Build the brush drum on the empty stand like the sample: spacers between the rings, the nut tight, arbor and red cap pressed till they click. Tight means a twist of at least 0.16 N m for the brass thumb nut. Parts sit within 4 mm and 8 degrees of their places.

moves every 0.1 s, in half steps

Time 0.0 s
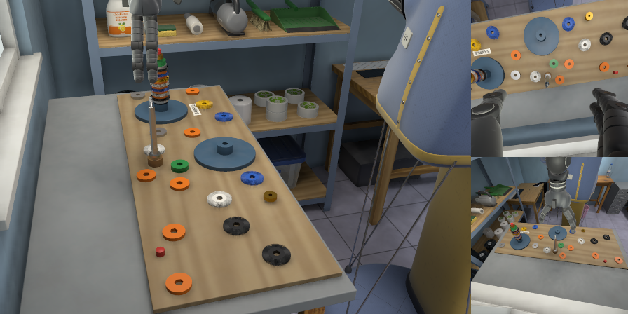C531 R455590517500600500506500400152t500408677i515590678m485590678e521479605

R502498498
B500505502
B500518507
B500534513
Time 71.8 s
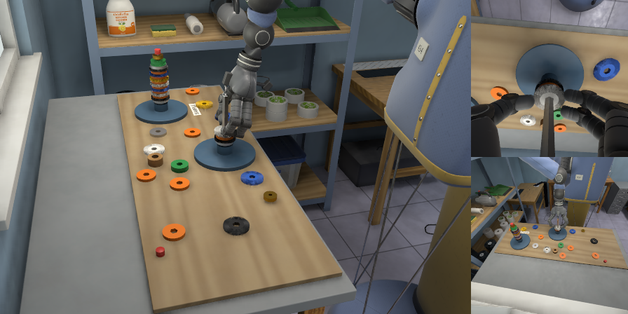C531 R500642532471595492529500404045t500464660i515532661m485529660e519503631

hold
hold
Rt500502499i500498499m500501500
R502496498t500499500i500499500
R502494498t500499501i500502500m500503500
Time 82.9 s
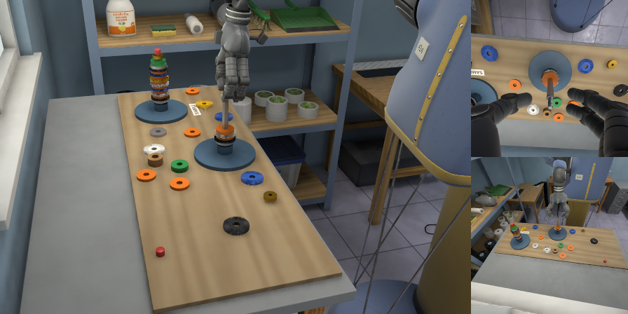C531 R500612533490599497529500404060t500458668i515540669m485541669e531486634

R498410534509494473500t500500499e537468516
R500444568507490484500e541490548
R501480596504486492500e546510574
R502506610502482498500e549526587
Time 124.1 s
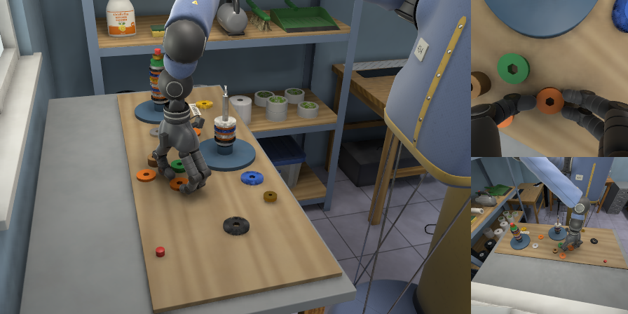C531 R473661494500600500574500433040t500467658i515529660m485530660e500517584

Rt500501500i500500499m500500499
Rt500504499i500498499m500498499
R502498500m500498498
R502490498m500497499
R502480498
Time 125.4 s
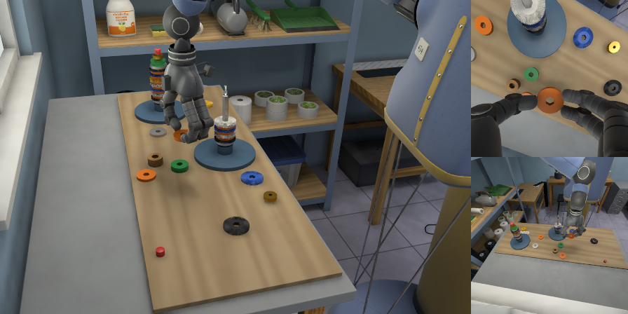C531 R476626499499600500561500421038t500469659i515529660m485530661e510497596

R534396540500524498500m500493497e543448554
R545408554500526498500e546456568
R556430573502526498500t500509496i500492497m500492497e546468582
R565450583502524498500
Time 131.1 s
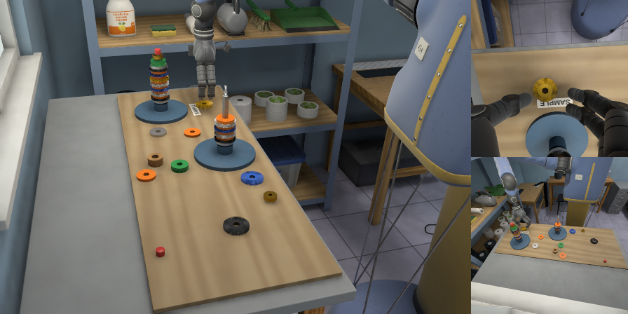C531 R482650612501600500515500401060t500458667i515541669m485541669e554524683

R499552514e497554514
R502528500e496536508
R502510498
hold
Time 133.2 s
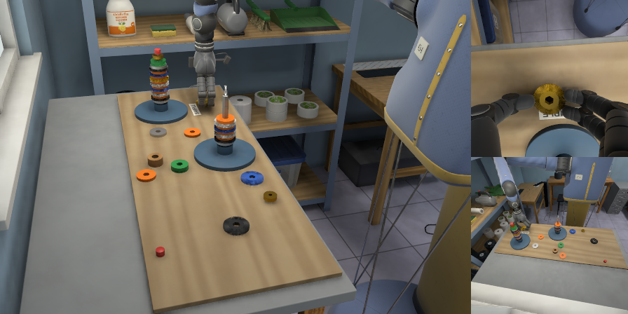C531 R482657613500600500515500401046t500464661i515532660m485532660e554535686

R510434455500498500500t500506497
R516426431500496500500t500507496i500494498m500494498e479460473
R519422415
R519422415500496498500
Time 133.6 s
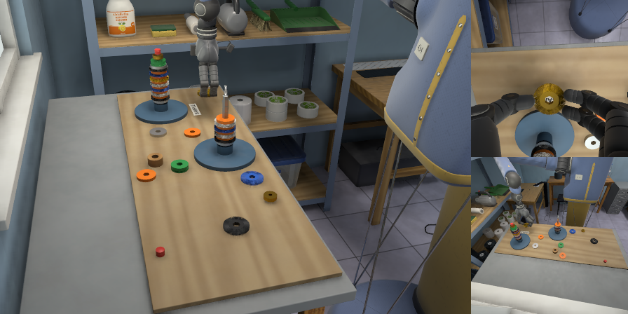C531 R484643601499600500517500401046t500464660i515532661m485532661e551528682

R519422415500494498500t500508497i500493498m500493498
R519422415500494498500e470452460
R519422413500496500500t500510496i500492497m500492497e473430449
R519420411500496500500e479416443
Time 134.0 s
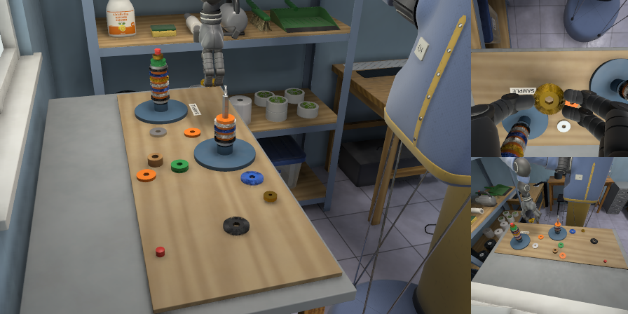C531 R488628583499600500521500402046t500464660i515532661m485532661e545516673

R521422411500494498500e479426443
R521426411e477444447
R521434409498496498500e479438439
R521440403498494500500e484424429
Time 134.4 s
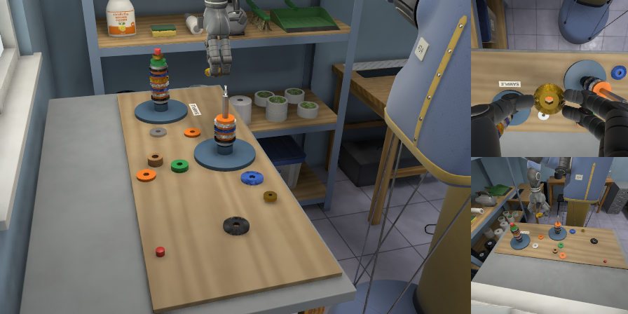C531 R493613565500600500524500403046t500464660i515532661m485532661e540500659

R523450399500494500500e478434425
R524458393500496500500e470454426
R524472395498496498500e464474430
R521484403498496498500e464482434
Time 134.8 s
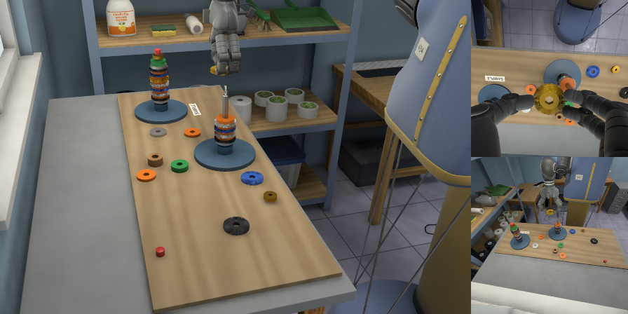C531 R497604543500600500527501404046t500464660i515532661m485532661e535488642

R516500427498496500500
R513510449
R509510475
R504504492
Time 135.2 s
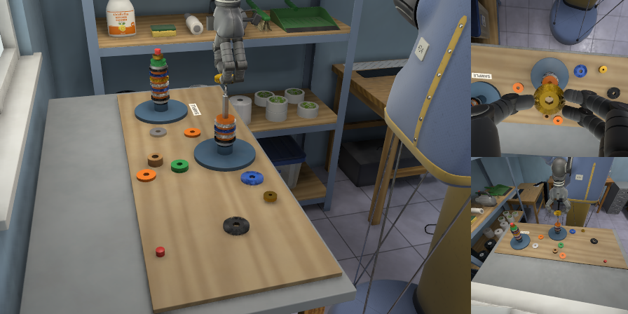C531 R500606532500600500529500404046t500464660i515532661m485532661e530487633

hold
hold
hold
R502518498500498500500
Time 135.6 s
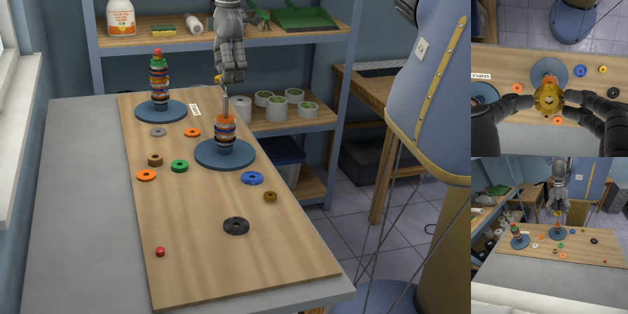C531 R500606532500600500529500404046t500464660i515532661m485532661e530487633

R504536498
R502544498
R502538498e486520497
R502532498
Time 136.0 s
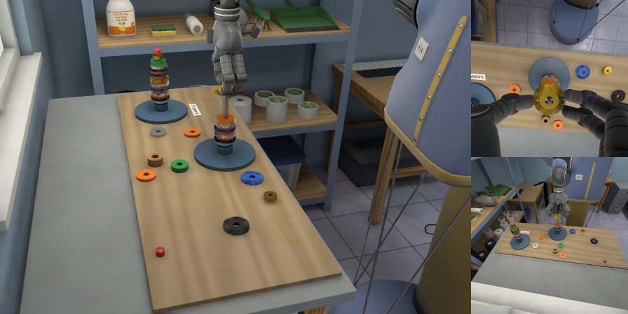C531 R500614532500600500530500404046t500464660i515532661m485532661e526492632

R504528498
R504542498500500500500
R502558498
R502562498e476536493
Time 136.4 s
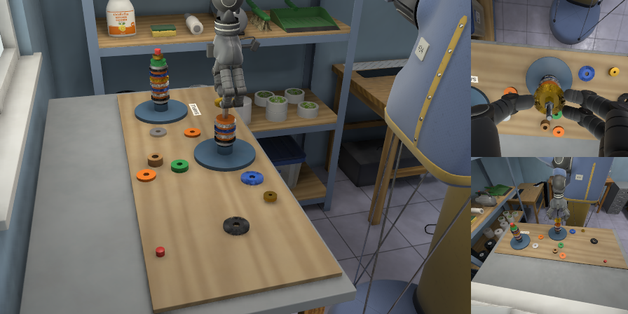C531 R500624532500600500530500405046t500464660i515532661m485532661e522497631

R502550498
R504528498
R504510498
hold
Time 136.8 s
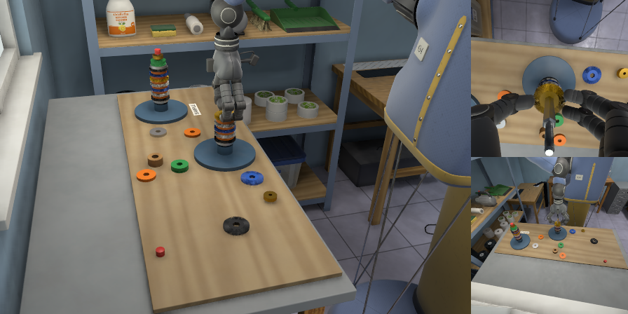C531 R500631532500600500530500405046t500464660i515532661m485532661e520500630

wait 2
R502496498t500505498i500496498m500496498
Rt500499500i500499500m500499500
R502494498t500499501i500502500m500502500
R502490498t500498504i500503500m500503500
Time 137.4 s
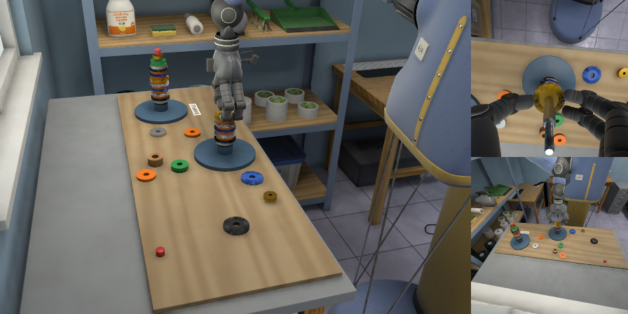C531 R500631532500600500530500405047t500463660i515533661m485533661e520500630

R502474500t500499502i500504502m500504502
R502452500t500501500
R504420500t500501498e531460510
R502398498502498500500e538446508
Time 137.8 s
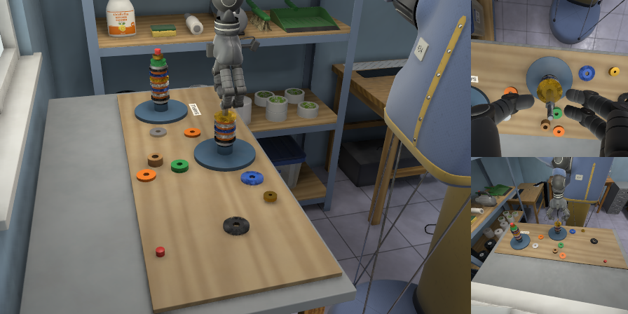C531 R500619532500600500530500405050t500463661i515536662m485536662e524495632

R491392490502494500500e534446500
R475406481502490500500e523454489
R446456465502478500500e492478460
R421510452502466500500e463506438
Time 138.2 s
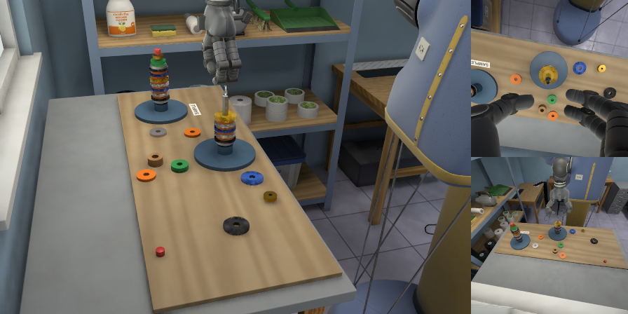C531 R492605527500600500541500409051t500463661i515536662m485536663e528486628

R411548447500460500500e448526429
R415562450500460500500e448532433
R423572454500462502500e446540435
R430578456500462502500e449546437
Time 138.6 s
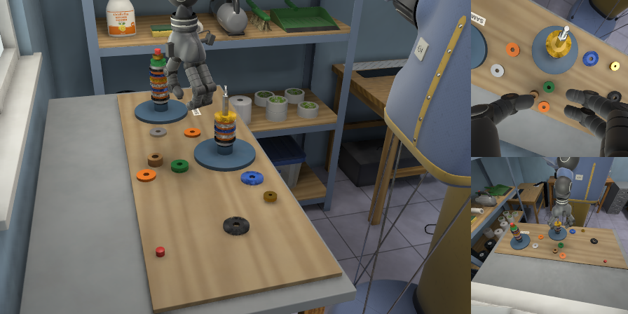C531 R475618517501600500565500424051t500463661i515536662m485536663e518491613

R432584458498462502500e451550437
R432586458498462502500e455552436
R432584460498462504500e456552434
R434586460500462504500e458556432
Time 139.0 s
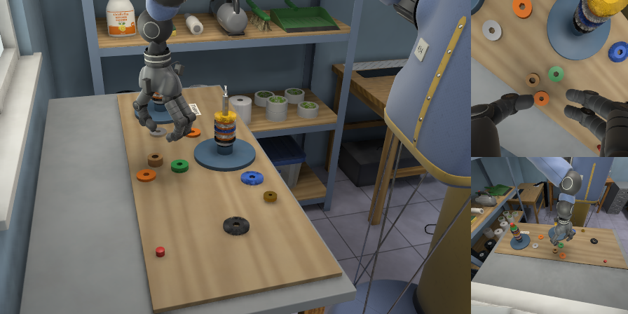C531 R460636508501600500583499444051t500463661i515536662m485536663e509501598

R440586463500466504500e460558436
R448588469498472502500e459576452
R467578480498482502500e465582482
R488564493e474570497
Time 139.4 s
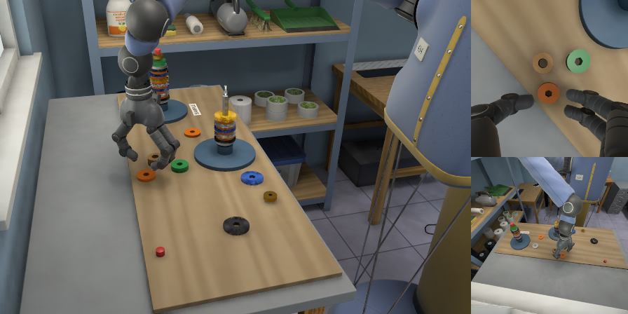C531 R451653503502600500591499459051t500463661i515536662m485536663e501514588

R500538498e486542501
R502516498
hold
hold
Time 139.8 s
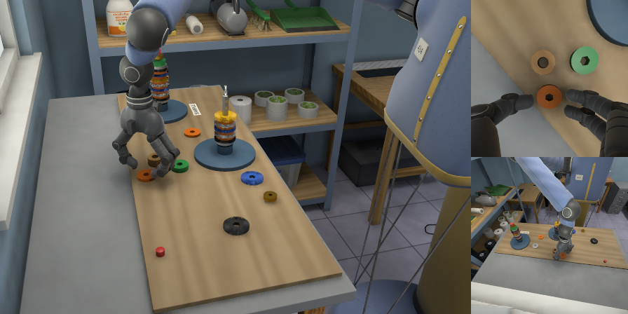C531 R451657503501600500591499459051t500463661i515536662m485536663e500518588

hold
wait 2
R502510498t500504498i500496498m500496498
R502522500t500505498i500495498m500495498
R502522500m500495498
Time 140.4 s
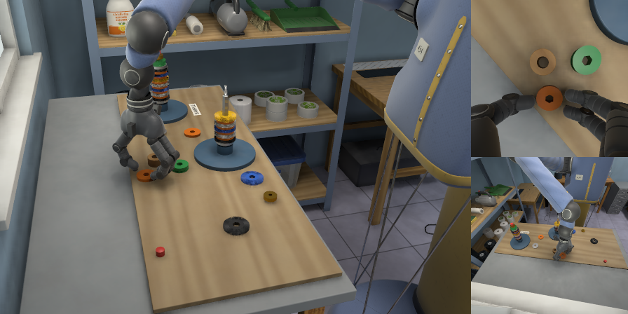C531 R451659503500600500591500459045t500466659i515533661m485533661e499520588

R502512500i500497499m500497499
Ri500494500m500494500
Rt500502500i500494500m500495500
R502498498t500501500i500495500m500500499
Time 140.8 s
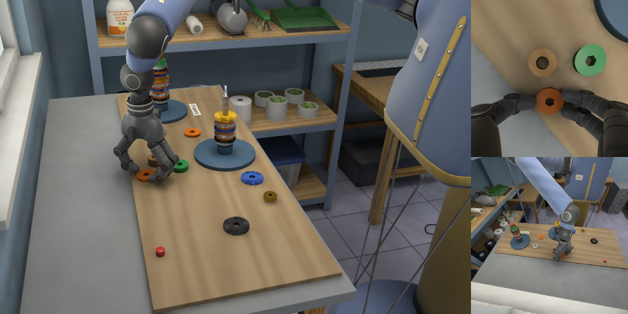C531 R451661503500600500591500459039t500467659i515528661m485529661e499521588

Rt500504499i500499499m500499499
Rt500505498m500498498
Ri500498498m500497499
R502494498
R502486498t500504499
R504472500
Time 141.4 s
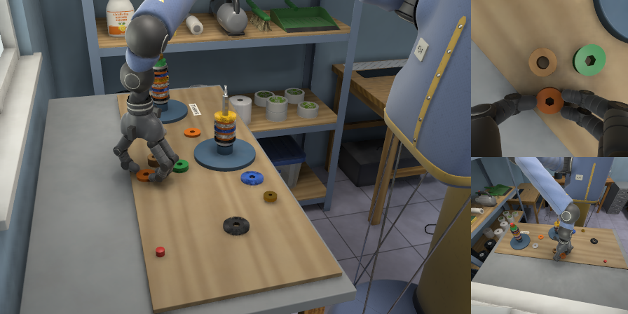C531 R451660503500600500591500459038t500468658i515529660m485530660e499521588

R506456502500502502500
R514434505500508500500t500505498i500496499m500496499
R527412511500518500500e519454527
R533398516500526500500e526446535
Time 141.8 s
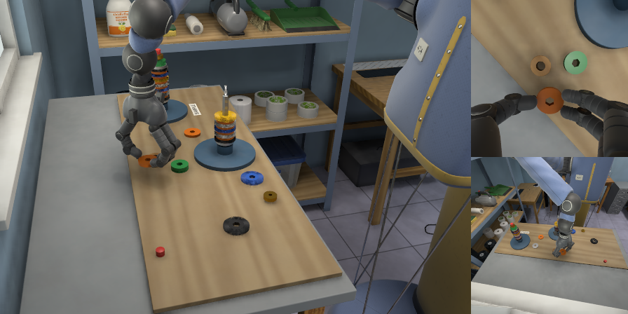C531 R453648505500600500589500454038t500468659i515529660m485530660e502514593

R537392518500530500500t500507497i500495498m500495498e528446537
R539394518502532498500e530450538
R539394520502532498500i500494498m500494498e532450536
R545398522500532498500e534454542
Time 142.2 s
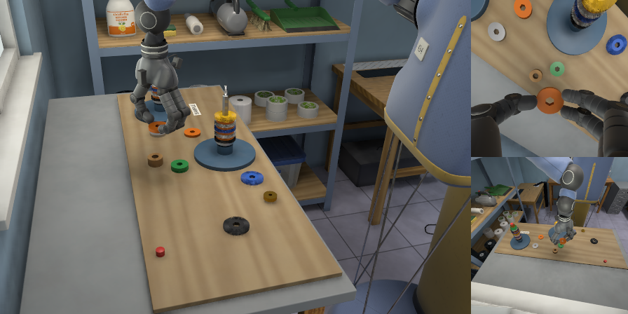C531 R461626509499600500576500435038t500468659i515529660m485530660e509502602

R556402529500532498500t500509497m500493498
R568414536502534498500i500493497
R578428542502536498500
R587448545502536498500t500510496i500492497m500491497e542474566
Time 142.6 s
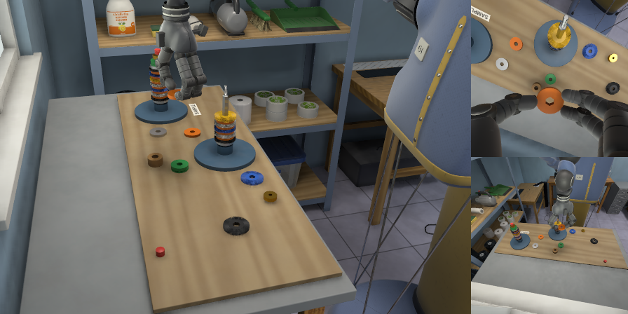C531 R474608516499600500558500419038t500469659i515529660m485530660e517493614

R595466551500534498500e553458561
R599480551500532498500e553464561
R595490549502530498500e542486564
R578502542502524498500e527506555
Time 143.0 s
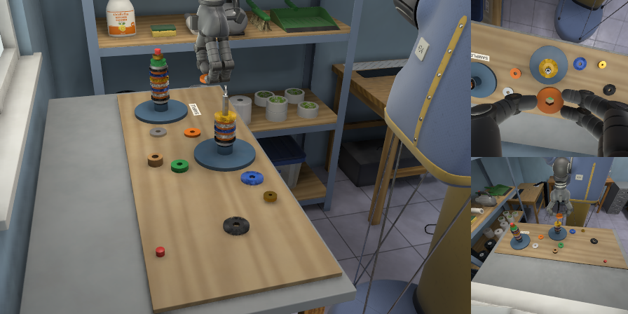C531 R493603527498600500538500407038t500469659i515529660m485530660e527486628

R556512531500518498500e516512541
R533516516500510496500e503514524
R514510505
hold
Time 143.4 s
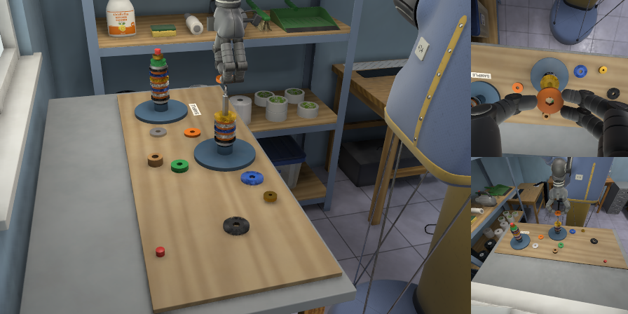C531 R500606532500600500530500404038t500469659i515529660m485530660e529488633

R504498498
R504498498
hold
hold
hold
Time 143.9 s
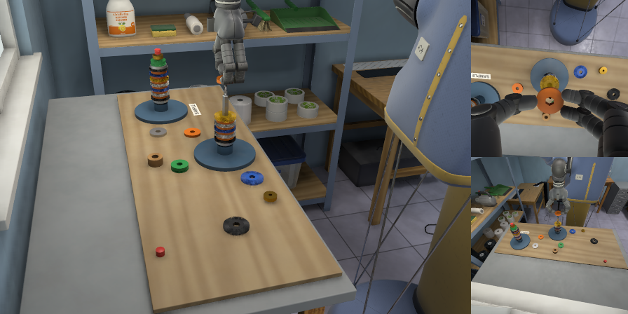C531 R500606532500600500530500404038t500469659i515529660m485530660e529488634

R502516498
R502534498
R502542498
R502538498
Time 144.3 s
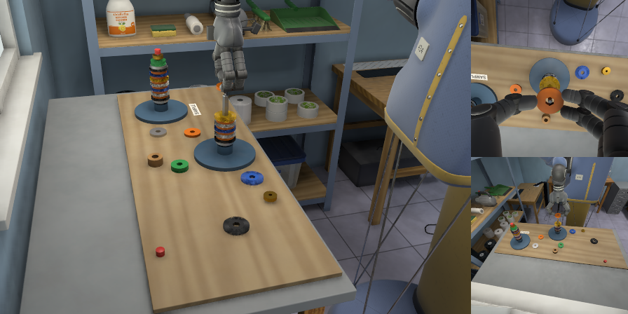C531 R500612532500600500530500405038t500469659i515529660m485530660e527492633

R502530498500498502500
R504526498
R504536498e486522495
R502552498e482528495
